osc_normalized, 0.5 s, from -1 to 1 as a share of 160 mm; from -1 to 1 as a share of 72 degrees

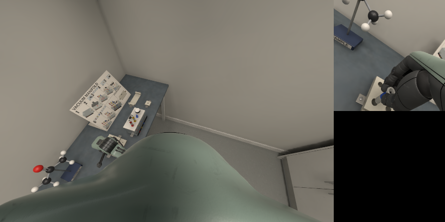R 235 445 952, 0 5 -100, 32 95 5, 4, tips 19 45 148, 30 66 150, 7 69 150, -14 50 69. Base. Camera 98 6 1749, 52 5 -86, 9 -100 0

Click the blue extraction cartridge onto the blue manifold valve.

[0.487, -0.077, 0.404, 0.003, -0.001, -0.001, 1.00, 0.000, 0.000, 0.000, 0.000, 0.000, 0.000, 0.000, 0.000, 0.000, 0.000, 0.000, 0.000, 0.000, 0.000, 0.000]
